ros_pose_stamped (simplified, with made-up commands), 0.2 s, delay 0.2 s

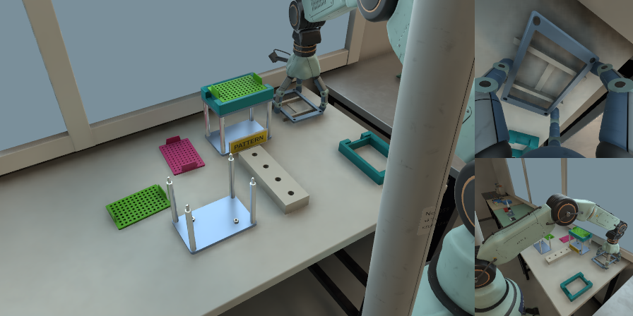R 629 26 21, 0 -1 -100, 24 -97 1, 122, tips 0 -75 147, 58 36 147, -54 34 147. Base. Camera -291 432 634, 75 -18 -64, -25 -97 -2
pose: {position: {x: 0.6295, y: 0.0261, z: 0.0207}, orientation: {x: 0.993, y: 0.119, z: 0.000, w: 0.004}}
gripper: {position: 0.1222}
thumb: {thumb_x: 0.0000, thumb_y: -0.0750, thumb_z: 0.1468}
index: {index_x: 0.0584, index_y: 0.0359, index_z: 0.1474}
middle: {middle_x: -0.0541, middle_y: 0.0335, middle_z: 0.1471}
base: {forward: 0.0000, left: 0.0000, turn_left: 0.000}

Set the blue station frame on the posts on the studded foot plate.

pose: {position: {x: 0.6286, y: 0.0264, z: 0.0427}, orientation: {x: 0.992, y: 0.123, z: 0.000, w: 0.004}}
gripper: {position: 0.0955}
thumb: {thumb_x: 0.0000, thumb_y: -0.0531, thumb_z: 0.1486}
index: {index_x: 0.0369, index_y: 0.0215, index_z: 0.1487}
middle: {middle_x: -0.0330, middle_y: 0.0186, middle_z: 0.1464}
